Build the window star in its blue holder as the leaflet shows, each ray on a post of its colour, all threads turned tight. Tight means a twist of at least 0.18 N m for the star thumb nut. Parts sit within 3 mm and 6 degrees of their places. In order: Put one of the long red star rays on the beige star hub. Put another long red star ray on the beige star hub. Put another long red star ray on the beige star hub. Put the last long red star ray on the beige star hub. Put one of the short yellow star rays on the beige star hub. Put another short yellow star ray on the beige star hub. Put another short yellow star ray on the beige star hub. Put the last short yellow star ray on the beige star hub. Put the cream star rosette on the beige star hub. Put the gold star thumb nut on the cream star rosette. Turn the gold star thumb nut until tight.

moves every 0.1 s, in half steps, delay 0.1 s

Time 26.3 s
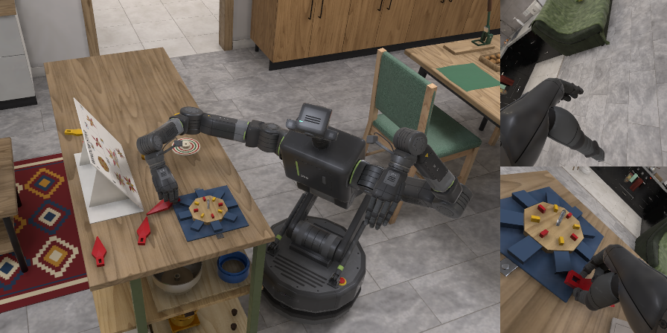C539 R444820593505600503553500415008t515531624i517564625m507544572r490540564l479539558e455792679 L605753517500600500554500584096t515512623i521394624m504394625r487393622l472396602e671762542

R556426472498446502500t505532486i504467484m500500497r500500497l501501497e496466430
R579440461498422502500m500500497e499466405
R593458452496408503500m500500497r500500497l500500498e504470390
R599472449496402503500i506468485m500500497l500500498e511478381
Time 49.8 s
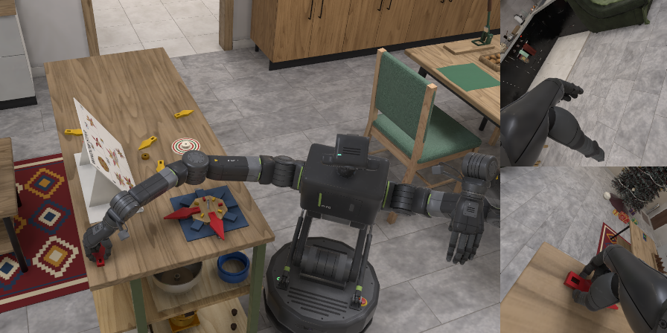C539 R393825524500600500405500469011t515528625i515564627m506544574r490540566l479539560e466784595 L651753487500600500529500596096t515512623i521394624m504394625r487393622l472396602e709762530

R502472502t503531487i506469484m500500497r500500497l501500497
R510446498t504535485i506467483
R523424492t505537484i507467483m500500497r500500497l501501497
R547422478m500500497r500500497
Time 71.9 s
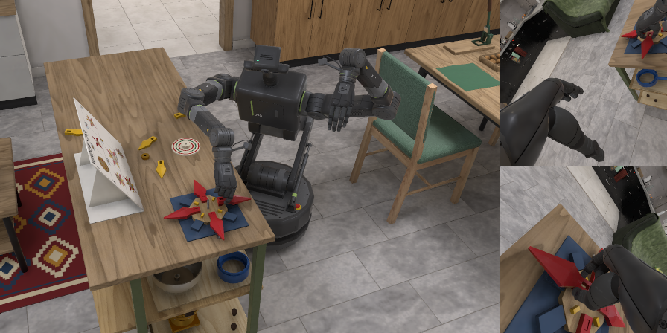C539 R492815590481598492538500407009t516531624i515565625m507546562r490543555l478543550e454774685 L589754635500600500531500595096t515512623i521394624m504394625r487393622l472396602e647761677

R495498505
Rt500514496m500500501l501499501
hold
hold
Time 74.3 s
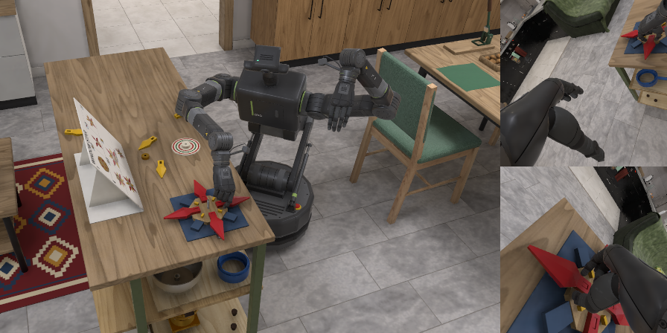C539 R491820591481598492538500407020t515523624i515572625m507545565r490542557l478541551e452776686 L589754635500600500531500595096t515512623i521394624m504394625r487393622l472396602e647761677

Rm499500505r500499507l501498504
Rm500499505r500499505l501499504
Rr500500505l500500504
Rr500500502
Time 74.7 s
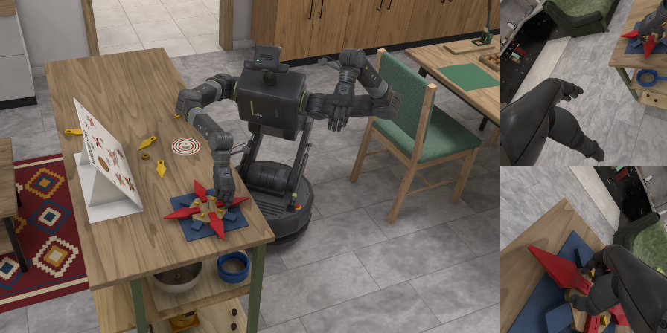C539 R491820591481598492538500408026t515519624i515575625m506544572r490540564l479539557e452776686 L589754635500600500531500595096t515512623i521394624m504394625r487393622l472396602e647761677

hold
hold
R501478504
R497458507e507482503
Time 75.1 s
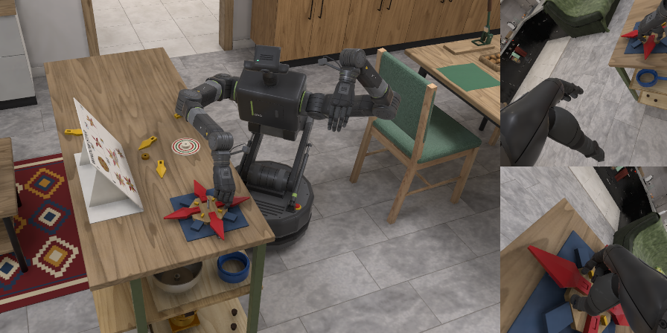C539 R491820591481598492538500408025t515519624i515574625m507544574r490540566l478539559e452776686 L589754635500600500531500595096t515512623i521394624m504394625r487393622l472396602e647762677

R478444526498502500500e481466519
R454448550
R427464575500504502500
R415482589500504502500
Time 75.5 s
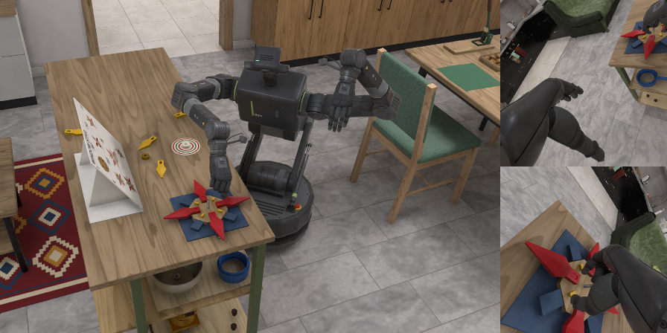C539 R486811597480598492537500407025t515519624i515574625m507544574r490540566l478539559e448770690 L589753635500600500531500595096t515512623i521394624m504394625r487393622l472396602e647762677

R408494596e401490577
R407498598500504500500e405496587
R411498598500504502500e415502589
R409498598500504502500e420510594
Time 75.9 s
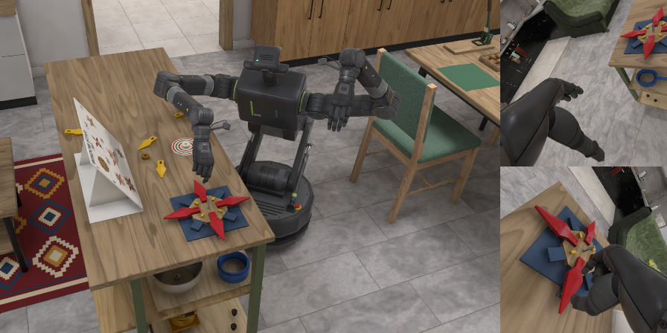C539 R469810616479597491534499406025t515519624i515574625m507544574r490540566l478539559e428767705 L589753635500600500531500595096t515512623i521394624m504394625r487393622l472396602e647762677

R408500596500504502500e429514597
R406500597502504502500
R408498596500504502500
R409498598500504502500
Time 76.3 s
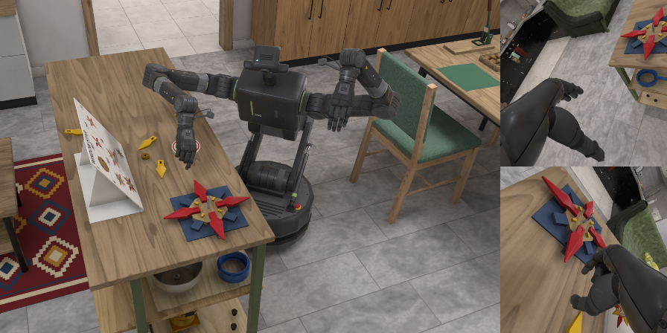C539 R451810635477597492532499405025t515519624i515574625m507544574r490540566l478539559e414770725 L589753635500600500531500595096t515512623i521394624m504394625r487393622l472396602e647762677

R407498598500504502500
R409498598502504502500e467536609
R409500598502504502500
R409498598500504502500
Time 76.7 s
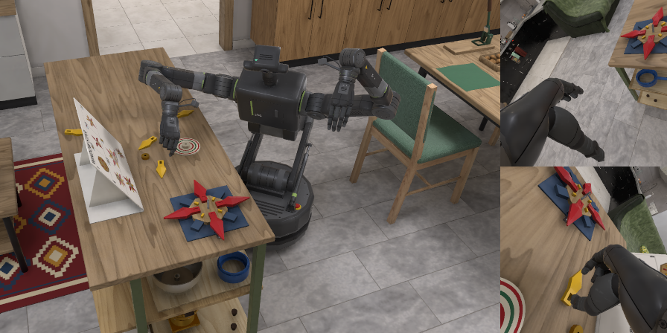C539 R433810654476597492529499404025t515519624i515574625m507544574r490540566l478539559e405777747 L589753635500600500531500595096t515512623i521394624m504394625r487393622l472396602e647762677

R408498596500504502500
R408498596500504502500
R410498596501504504500
R410498596501504504500
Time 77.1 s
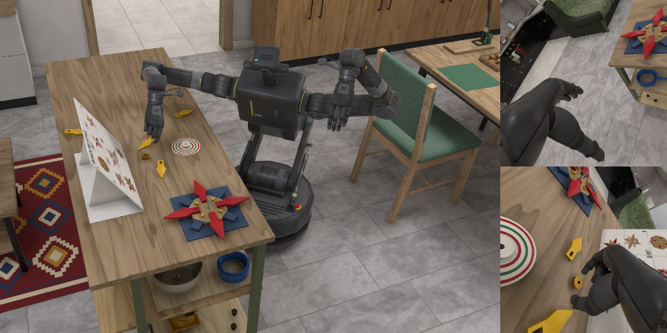C539 R416810673475596492527499404025t515519624i515574625m507544574r490540566l478539559e403788769 L589753635500600500531500595096t515512623i521394624m504394625r487393622l472396602e647762677

R410498596
R408498594502504502500
R403498589500506502500
R397498578501508504500
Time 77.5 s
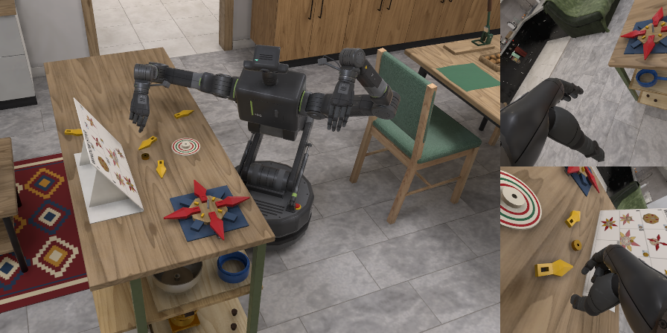C539 R398810692473596493525499403025t515519624i515574625m507544574r490540566l478539559e406799784 L589753635500600500531500595096t515512623i521394624m504394625r487393622l472396602e647762677

R388498559501508506500
R382498536499510506500
R375498515499512506500
R372498499499514508500
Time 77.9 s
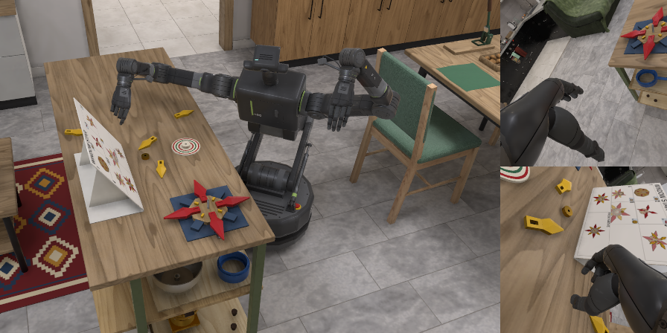C539 R375810703470595494519499402025t515519624i515574625m507544574r490540566l478539559e409802790 L589753635500600500531500595096t515512623i521394624m504394625r487393622l472396602e647762677

R372496489500514510500
R372496485500514510500
R372496485500514510500
R374498484500514510500
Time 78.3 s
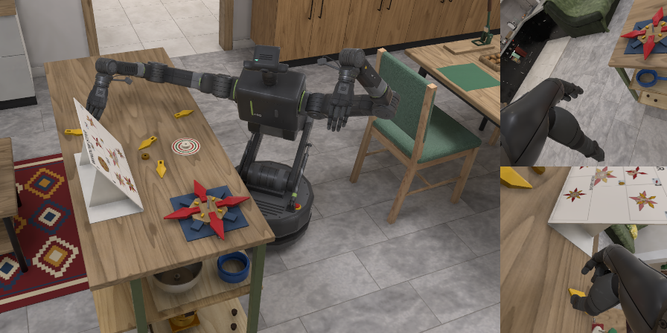C539 R349810702465594497510500400025t515519624i515574625m507544574r490540566l478539559e406797782 L589753635500600500531500595096t515512623i521394624m504394625r487393622l472396602e647762677

R384506485498514511500e487460423
R398514484499512508500e491464422
R432526491499508506500e494480448
R466534493e496498476
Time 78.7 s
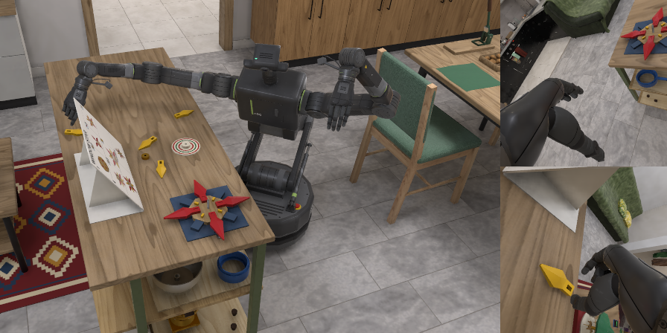C539 R327812699461592499502500400025t515519624i515574625m507544574r490540566l478539559e403789768 L589753635500600500531500595096t515512623i521394624m504394625r487393622l472396602e647761677

R489524498
hold
R502496500
hold
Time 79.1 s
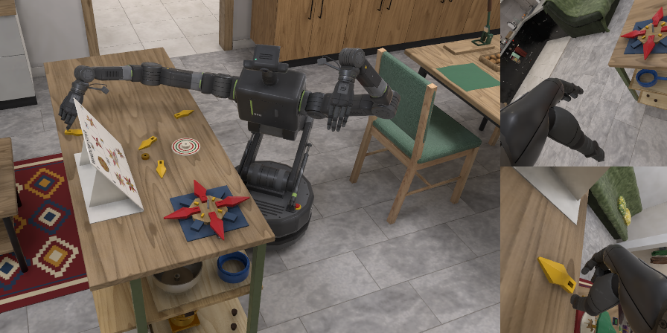C539 R324817699460592500501500400025t515519624i515574625m507544574r490540566l478539559e403789765 L589753635500600500531500595096t515512623i521394624m504394625r487393622l472396602e647761677

hold
R504510499500500502500
R506524499
R504534501
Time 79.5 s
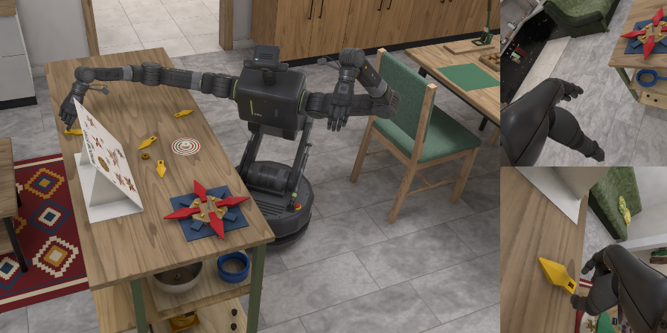C539 R324818699459591500501500400025t515519624i515574625m507544574r490540566l478539559e403789765 L589753635500600500531500595096t515512623i521394624m504394625r487393622l472396602e647761677

R502532500t500503500i500498500
R502524500t500505500i500496500
R504514499
R502504502t500504500i500496500
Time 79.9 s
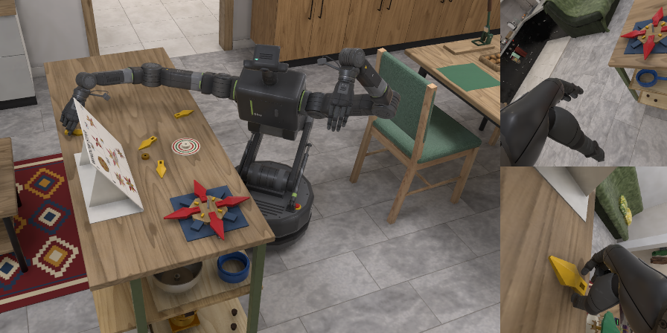C539 R324825698459591500501500400021t515522624i515572625m507544574r490540566l478539559e403792767 L589753635500600500531500595096t515512623i521394624m504394625r487393622l472396602e647761677

R502500502t500504500i500496500
Rt500504500i500496500
Rt500504500i500496500
Rt501505500i500496500
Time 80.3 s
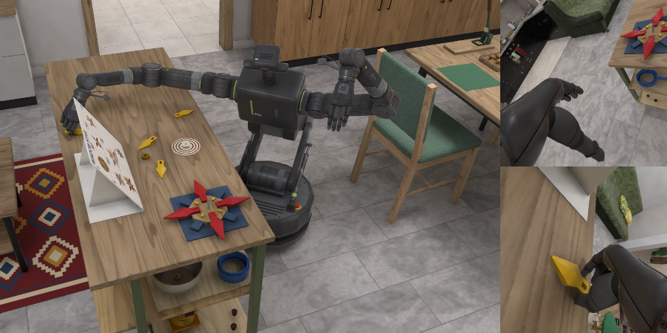C539 R324826698459591500501500400015t514526624i515568625m507544574r490540566l478539559e403792767 L589753635500600500531500595096t515512623i521394624m504394625r487393622l472396602e647761677

Rt501505500i500496500
Rt501505500i500496500
Rt501501500i500499500
Rt502514496i502487496m500500499r500500499l501500499
Rt503526490i504475490m500500497r500500497l501500497
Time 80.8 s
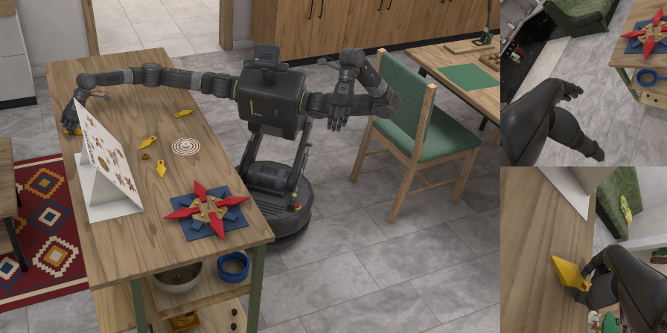C539 R324825699459591500501500400011t514528625i515565626m507544574r490540566l478539559e403792767 L589753635500600500531500595096t515512623i521394624m504394625r487393622l472396602e647761677

Rt504535485i506468485
Rt503526490i504475490m500500497r500500497
Rt502517494i503483494m500500497r500500497l501500498
Rt502514496i503486496m500500497l501500498
Rm500500497r500500497l500500498
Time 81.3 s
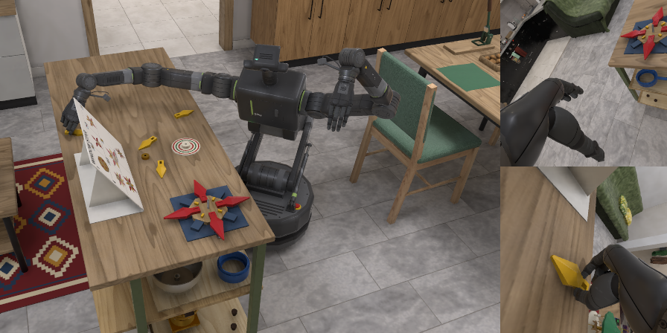C539 R324826698459591500501500400008t514531624i515564625m507544570r490540562l479539556e403792767 L589753635500600500531500595096t515512623i521394624m504394625r487393622l472396602e647761677

Rm500500497r500500497l500500498
R502488502t502516495i502484495m500500497l500500498
R502470502t502520493i502480493m500500497r500501498l500501498
R512444500t502518494i502482494m500500497r500501498l500501498
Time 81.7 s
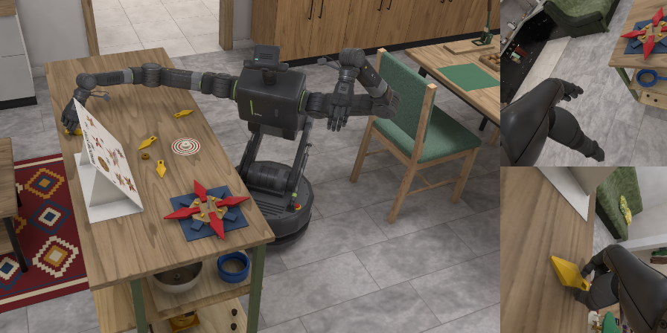C539 R324825699459591500501500400009t515530624i516564625m507544566r490540559l479540554e403792767 L589753635500600500531500595096t515512623i521394624m504394625r487393622l472396602e647761677

R532424499500496500500t502514495i502485495
R564424497500490500500m500501498r499501499l500501499
R597446498500484500500l500501499
R619470499500480500500t502518495i503482494r499502499
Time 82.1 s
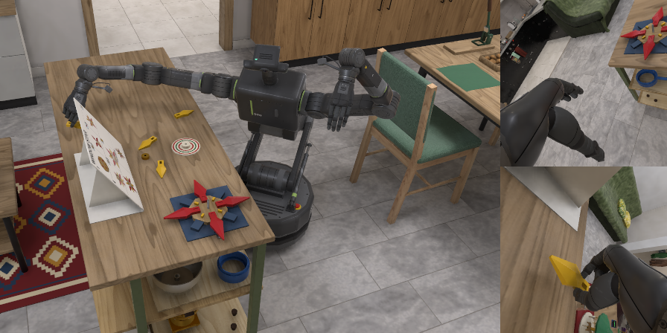C539 R330813698459591498504500400009t515530624i515564625m507544563r490541557l479541552e403790769 L589753635500600500531500595096t515512623i521394624m504394625r487393622l472396602e647761677

R631488497500478500500t502522493i504479492
R633496494500476500500t502525491i504476490e513530555
R633500494500478498500t503528489i505473488e511530545
R634500492502478498500t504531487i506470486e509526533
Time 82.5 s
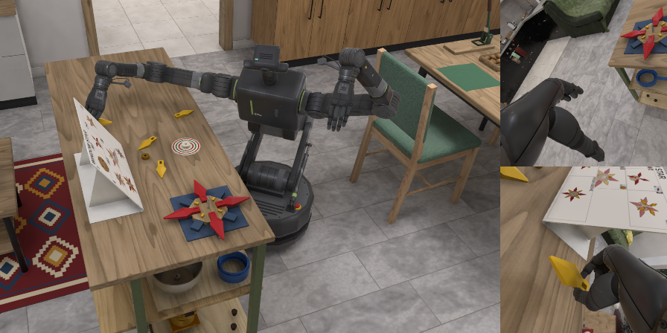C539 R354810697459591492518500402009t515531624i515563625m507545562r490542556l478541551e405796782 L589753635500600500531500595096t515512623i521394624m504394625r487393622l472396602e647762677

R634498490502476498500t504532486i506469485e508518525
R633496480500476498500e504508513
R628496467500476498500e500498498
R621498448500476498500
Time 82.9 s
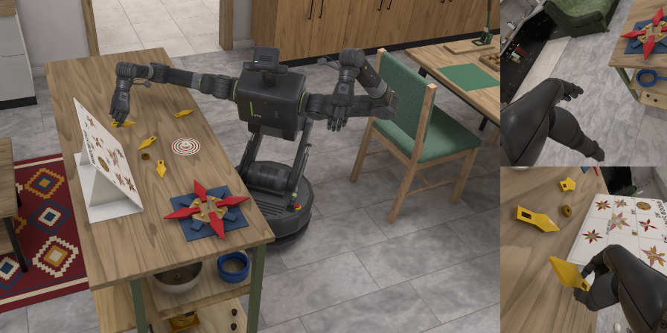C539 R379810694460591487532500405008t514531624i516563625m507545562r490542556l478541551e407800787 L589753635500600500531500595096t515512623i521394624m504394625r487393622l472396602e647762676

R613500433502476498500
R603500422500476498500t505529488i505472487
R600498417500476498500t505527489i504473488r500501499e484460430
R595498413500478498500t504522492i504478491e488452425 Le503496504
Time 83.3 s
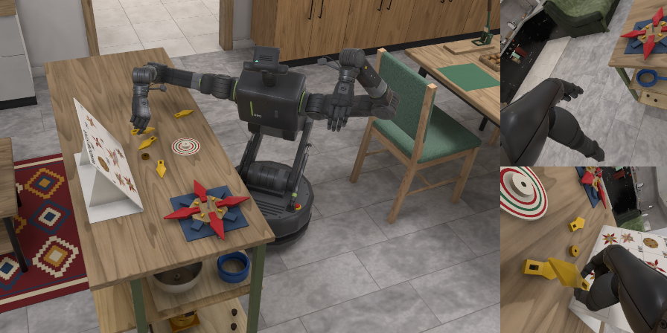C539 R402810681463591481547501412008t514531624i515563625m507545562r490542556l478541551e405796780 L589753635500600500531500595096t515512623i521394624m504394625r487393622l472396602e647762676

R595496413500478498500t503521492i504479492e491450418
R593498412498478500500t503522492i503478491e496456412
R595498411498476500500t503526490i503474489e502458404
R595498413498476500500t504529488i503471487e508458403
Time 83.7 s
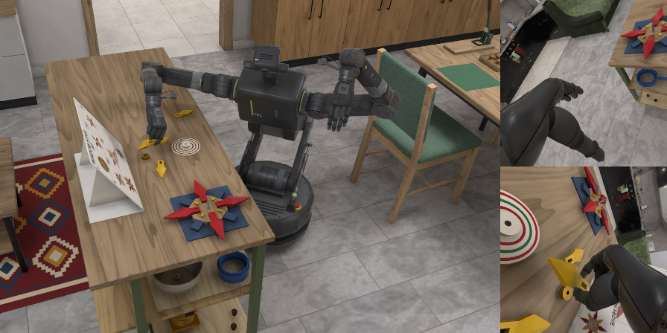C539 R420810663467591476560500420009t515531624i517563625m507545562r490543556l478541551e403787764 L589754635500600500531500595096t515512623i521394624m504394625r487393622l472396602e647762677

R595496413498478498500t505532486i503469485
R593496414498478498500t507532486
R593498412500478500500
R593498412500478500500e537474393
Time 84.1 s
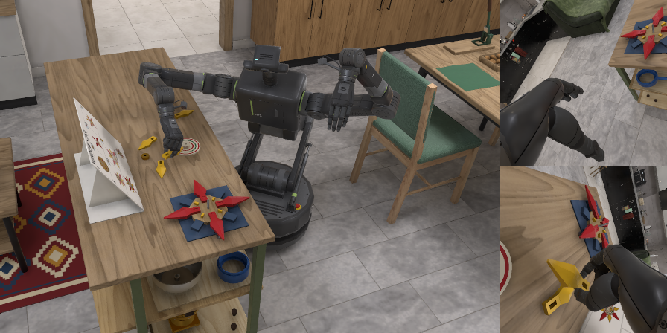C539 R438810644472591471571500430008t514531624i516563625m507545562r490543556l478541551e405780744 L589753635500600500531500595096t515512623i521394624m504394625r487393622l472396602e647761677

R593498412498478500500e545480393
R593496414498478500500e552484396
R591496414498478500500e558490399
R591498414498478498500e566500398
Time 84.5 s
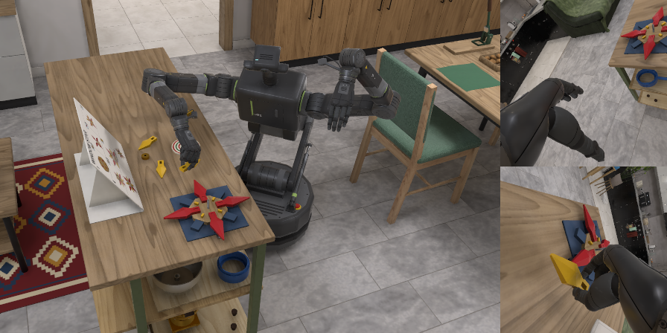C539 R457810626476591467581501442008t516531624i515563625m507545562r490543556l478541551e413775723 L589753635500600500531500595096t515512623i521394624m504394625r487393622l472396602e647761677

R591496414498478498500e575504400
R588502419498478500500e580512406
R581508424498480500500t503532486e581516416
R563518441498486500500
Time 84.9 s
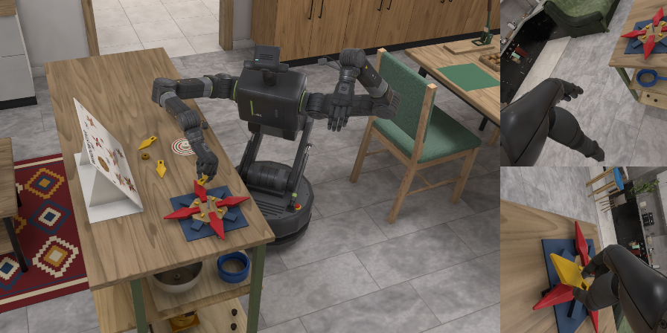C539 R475810608481592464589500455008t517531624i515563625m507545562r490543556l478541551e427775703 L589753635500600500531500595096t515512623i521394624m504394625r487393622l472396602e647761677

R539526465498492498500
R514526488498496500500
R502514498t502529488i506472487
Rt501521493i504479492l500501500
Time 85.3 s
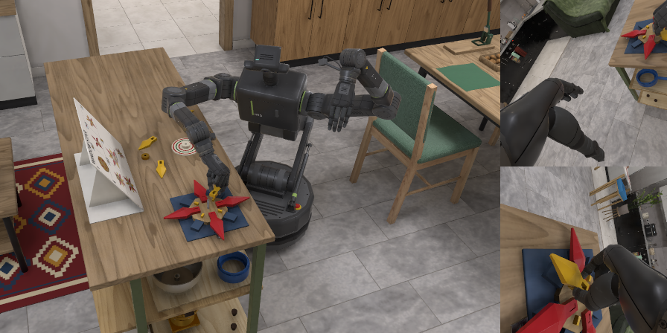C539 R484815599484591463592500461008t516531624i515563625m507545562r490543556l478541551e436779694 L589754634500600500531500595096t515512623i521394624m504394625r487393622l472396602e647761677

Rt499514496i502486496l500501499
Rt500514496
R498498502
R496502503500498498500l500499501
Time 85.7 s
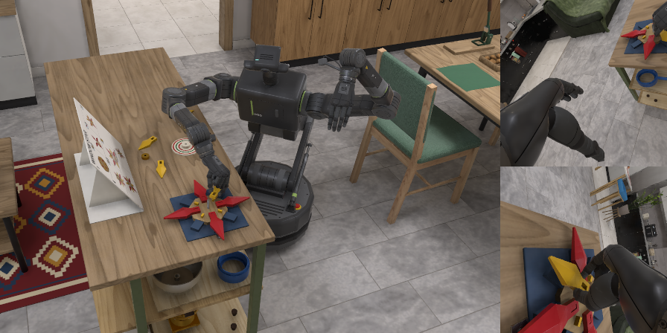C539 R484816599484591462592500461009t514530624i515564625m507545562r490543555l478542550e436779694 L589753635500600500531500595096t515512623i521394624m504394625r487393622l472396602e647761677

R496506501
R496508503
R498510502
R498512502
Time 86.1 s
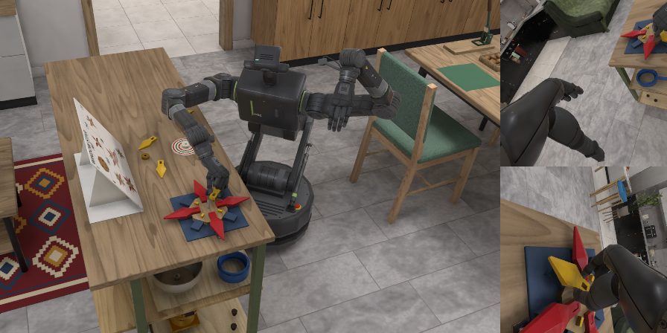C539 R484817599485591462593500462009t514530624i515564625m507545562r490543555l477542551e436780694 L589754635500600500531500595096t515512623i521394624m504394625r487393622l472396602e647761677

R498512500
hold
R498502502
hold
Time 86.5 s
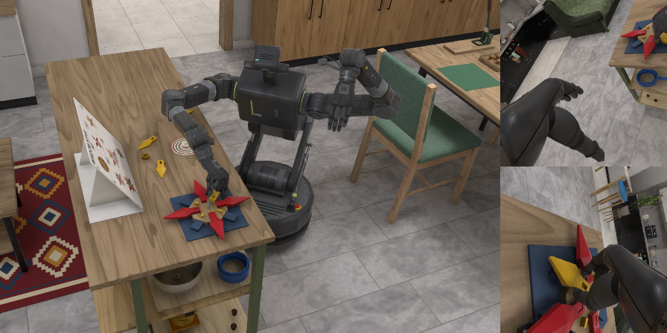C539 R484819599485591462593500462009t514530624i515564625m507545562r490543555l477542551e436782694 L589754635500600500531500595096t515512623i521394624m504394625r487393622l472396602e647761677

hold
hold
hold
R500500502500502500500
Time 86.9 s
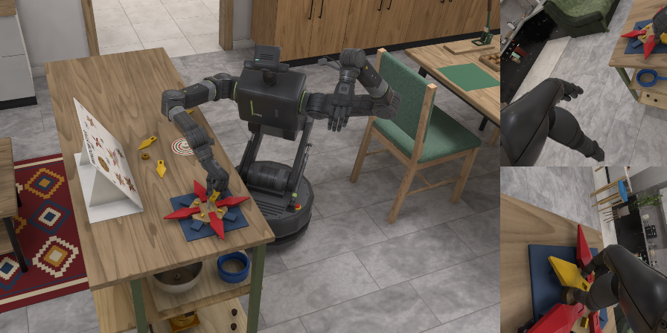C539 R484820599485591462593500462009t514530624i515564625m507545562r490543555l477542551e436782694 L589754635500600500531500595096t515512623i521394624m504394625r487393622l472396602e647761677

R500502502t501511497i502489497
R500502502t501504499i501496499
R498502502t500499500i500501500
Rt500499500i500501500
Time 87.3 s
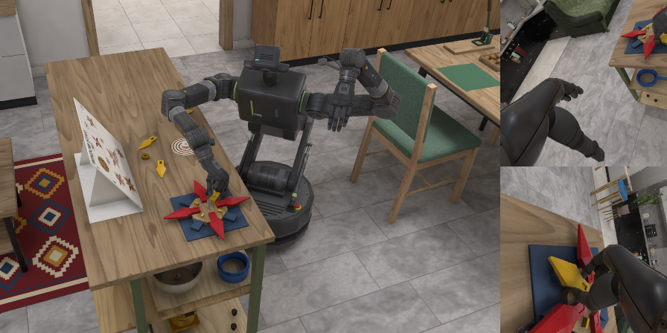C539 R484820599485591462592500461010t514529624i515564625m507545562r490543555l477542551e436782694 L589753635500600500531500595096t515512623i521394624m504394625r487393622l472396602e647761677

Rt500498500i500502500
Rt500498500i500502500
Rt500495500i500505500m500499502r500499501l500499501
Ri500505500m500499506r500497503
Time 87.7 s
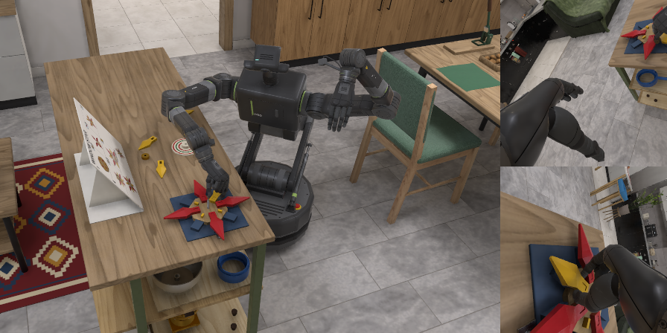C539 R484821599485591462592500462014t514527624i515566625m507545562r490543555l477542551e436782694 L589754635500600500531500595096t515512623i521394624m504394625r487393622l472396602e647761677

Rt501497500m499500507r500499505l501498505
R500494502m499500506r500499504l501499504
R500478502m499500506r500499507l501500504
R495456505500504500500t500497500i499503500m500499504r500499505l501500504
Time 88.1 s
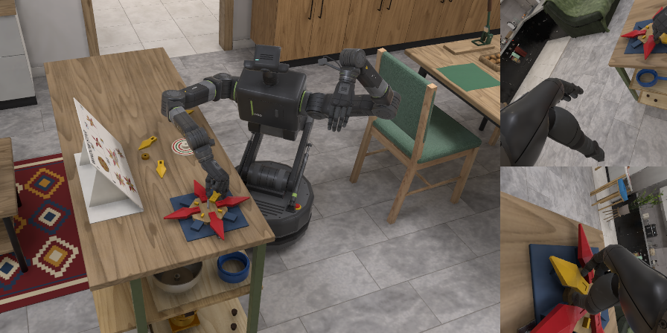C539 R484821599485591462592500461019t515523624i515571625m506544569r490541560l478539555e436782694 L589754635500600500531500595096t515512623i521394624m504394625r487393622l472396602e647761677

R474438516504518497500i500502500m500499503r500499505l501499504e494456515
R448430529507536495500m500500502r500500502e479446532
R418436544513556492500r500500501e464444551
R399448553516570489500e457450560
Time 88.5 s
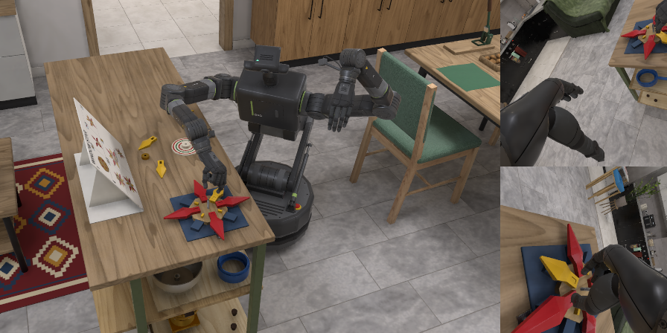C539 R479811601482592467587500451022t515521624i515573625m506543573r490540566l479539559e434775697 L589754635500600500531500595096t515512623i521394624m504394625r487393622l472396602e647762677

R395458554514572486500e459458559
R403466550512568486500e463468559
R424472541510554488500
R446480531507538491500
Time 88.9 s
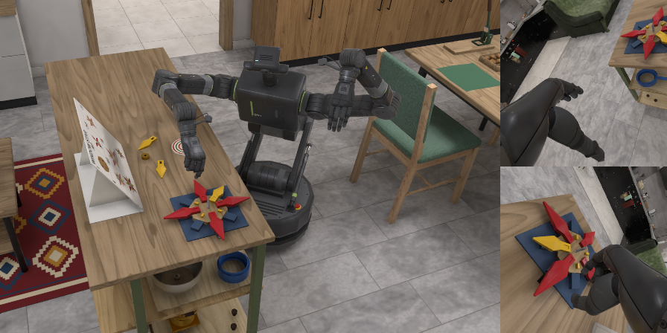C539 R460802612479597485556499417023t515520624i515573625m506544574r490540566l479539559e425766710 L589754635500600500531500595096t515512623i521394624m504394625r487393622l472396602e647762677

R470490517503522495500
hold
hold
hold
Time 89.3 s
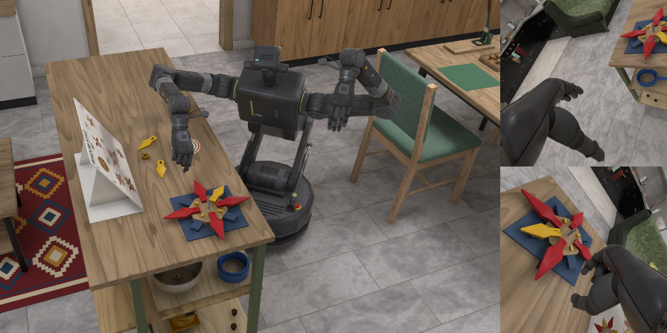C539 R452800616481598491539500408023t515520624i515573625m506544574r490540566l479539559e423764714 L589754635500600500531500595096t515512623i521394624m504394625r487393622l472396602e647762677

hold
B501501499
B502505495
R500498502 B504511490
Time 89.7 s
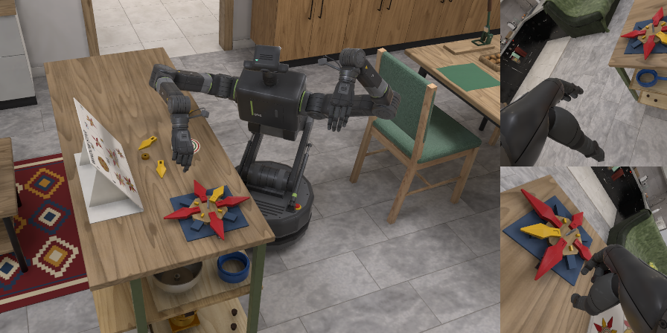C539 R452800616481598491539500408023t515520624i515573625m506544574r490540566l479539559e423764714 L589753634500600500531500595096t515512623i521394624m504394625r487393622l472396602e647761677

B507518484
B510524479
B513529473
B516535468
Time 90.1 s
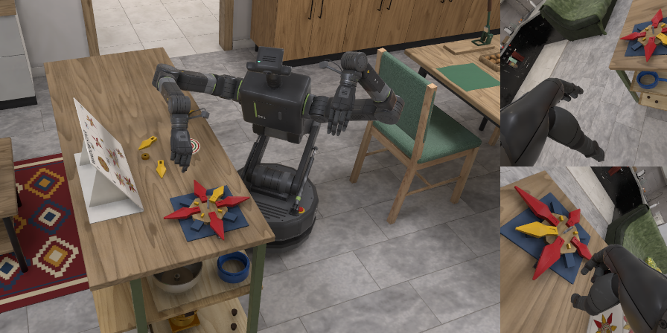C539 R451800615480598492535500406023t515520624i515573625m506544574r490540566l479539559e427764714 L588753627500600500536500593096t515512623i521394624m504394625r487393622l472396602e649761668

B518540463
B520545459
B522549455
B524553452
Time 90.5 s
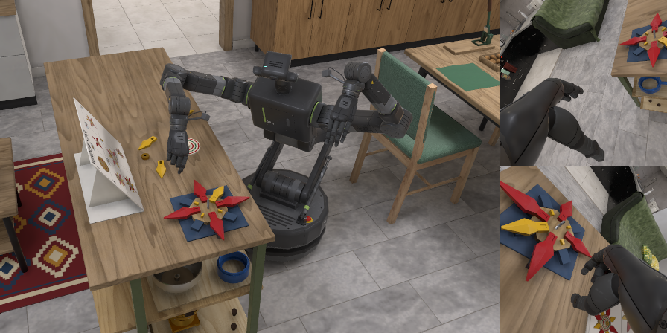C539 R449800614480598495524500403023t515520624i515573625m506544574r490540566l479539559e435764715 L586753610500600500546500589096t515512623i521394624m504394625r487393622l472396602e651761645

B525556448
B528560444
B529562442
B531565440
